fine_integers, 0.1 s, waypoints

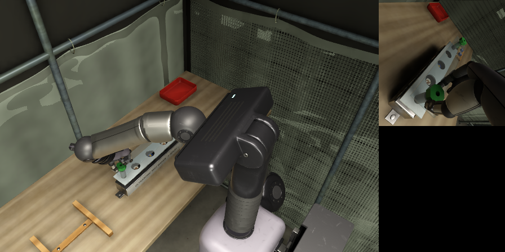R 497 -33 130, 0 0 -100, -1 -100 0, 15, tips 13 19 105, 12 58 105, 6 36 62, -9 34 55. Base. Camera -95 355 977, 44 -55 -71, -79 -62 -1
49668,-3330,13032,31401,-178,41,1529,1284,1899,10500,1230,5761,10542,553,3616,6179,-862,3404,5479,0,0,0

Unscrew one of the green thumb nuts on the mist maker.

49579,-3248,12993,30068,9096,33,56,1374,3691,10027,1511,4281,10080,552,3615,5930,-862,3401,5226,-15,-8,0
